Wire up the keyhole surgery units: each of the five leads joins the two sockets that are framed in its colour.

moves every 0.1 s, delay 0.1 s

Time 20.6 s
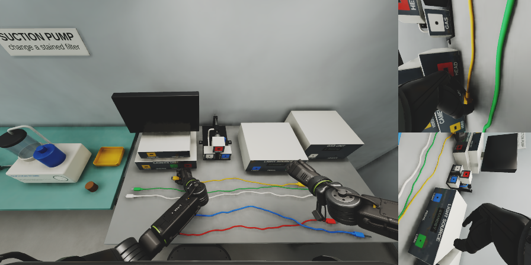C550 R592635318549565559423500564018t513518604i513561606m505536563r492534556l482533550e629557237 L473683330425564514482500402007t512476604i513449605m505464562r492466555l482467550e454628248 E500550

Lm500500497l501499498
Lt502482494i503517494m500500497r500500498l501500498
L498495499t501491498i501508498r500500498
L496488499m500500497r500500498l500500498
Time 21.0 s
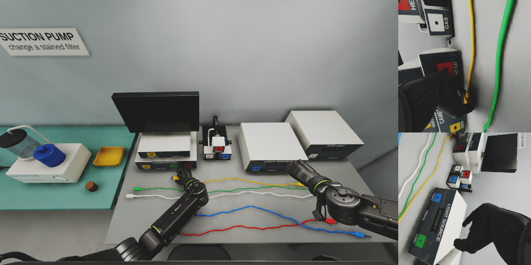C550 R592635318549565559423500564018t513518604i513561606m505536563r492534556l482533550e629557237 L473683330425564514482500402006t513475604i513449605m505463558r492466552l483467547e454628248 E500550

L494479498500503500500r500500498l500500498
L492471496500508500500m500500497r500500498
L490466495500513500500
L489464494500518500500t501488497i502511496m500500498r500499498l500499499
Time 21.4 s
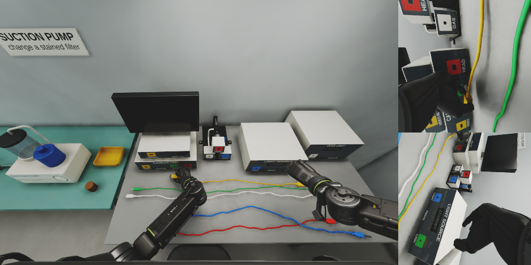C550 R592635318549565559423500564018t513518604i513561606m505536563r492534556l482533550e629557237 L471676329426565517477500403007t513475604i513448605m505463555r492467550l483467545e450629245 E500550

L487466493500521500500t501486496i502513495m500499498
L484470493501523501500t502484495i503515494l500499499
L480476492501524501500t502482493i503517493r499499499
L477482491501524501500t502480492i503519492l500499499e439486490
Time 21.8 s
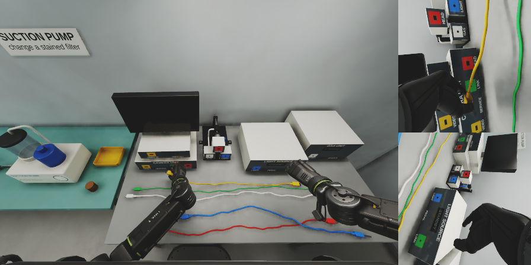C550 R592635318549565559423500564018t513518604i513561606m505536563r492534556l482533550e629557237 L467666328432565534456500410007t513475604i513449605m505462553r492466548l482466544e438629239 E500550

L475487490500524500500t502479492i503520492e437481492
L473492489500524500500r500499499
L473497489500524500500
L473500489500524500500
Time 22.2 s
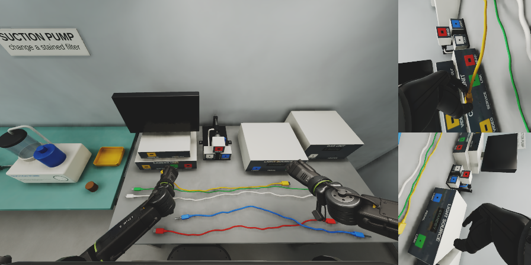C550 R592635318549565559423500564018t513518604i513561606m505536563r492534556l482533550e629557237 L460662326443564551433500426005t510474603i519449606m505462553r491464547l482465543e418624236 E500550

L473503490500524500500t507481493i497520490
R499499499 L472505490500524499500t509481493i497520490
L472506490500523499500
L471507490500523499500t509480492i502520491
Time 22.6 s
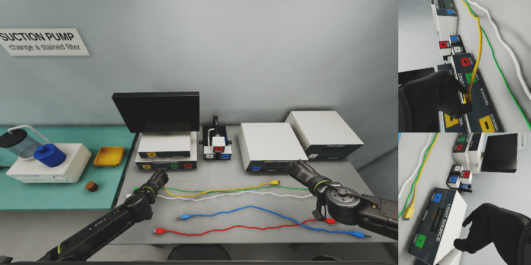C550 R592635318549565559423500564018t513518604i513561606m505536563r492534556l482533550e629557237 L452663323459564565415500447006t512474604i513449605m505462553r492464547l482465543e400614234 E500550

L470507490500523500500t504479492i504519492
L469508491500524500500t500481493i503517493
L469509492500523500500t498484495i501516494
L470510494500522500500t499490497i497511496
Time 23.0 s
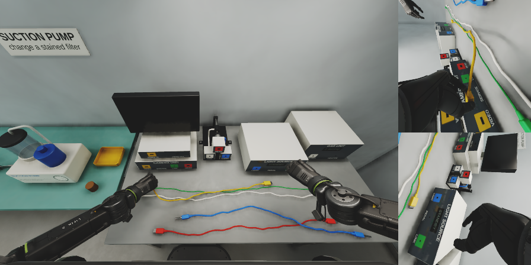C550 R592635318549565559423500564018t513518604i513561606m505536563r492534556l482533550e629557237 L444666321477564573404500470006t516474604i516449605m505462553r492464547l482465543e388602234 E500550

L473512497500519500500t500492498i500508497
L477514503500517500500
L483514509500513500500
L490514513t499491498
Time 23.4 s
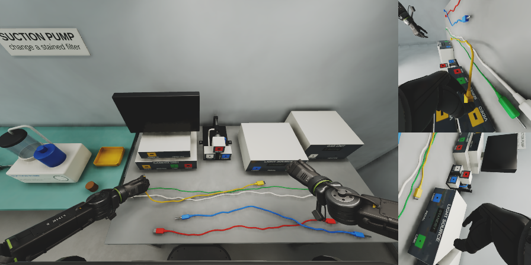C550 R592635318549565559423500564018t513518604i513561606m505536563r492534556l482533550e629557237 L436670321493564577400500492007t516475604i513448605m505462553r492464547l482465543e384596235 E500550

L496511512499504500500
L499507508
hold
hold
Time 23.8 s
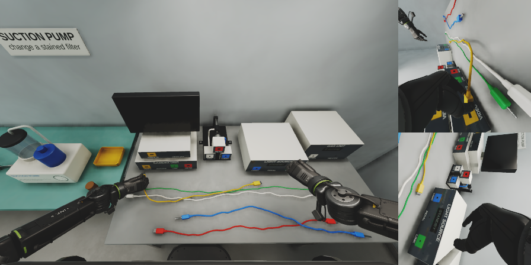C550 R592635318549565559423500564018t513518604i513561606m505536563r492534556l482533550e629557237 L434673324498564576400500497007t515475604i513448605m505462553r492464547l482465543e385598240 E500550

hold
Lt498491497
hold
hold
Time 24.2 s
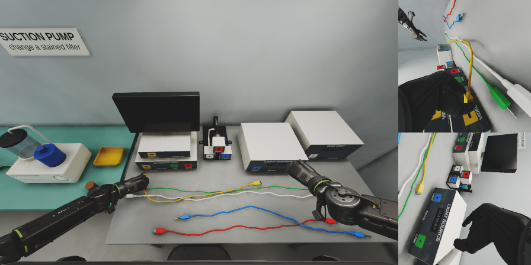C550 R592635318549565559423500564018t513518604i513561606m505536563r492534556l482533550e629557237 L434674324498565576400500497007t514475604i513448605m505462553r492464547l482465543e385598240 E500550

hold
hold
L499501507498506502500
L498502515496511504500
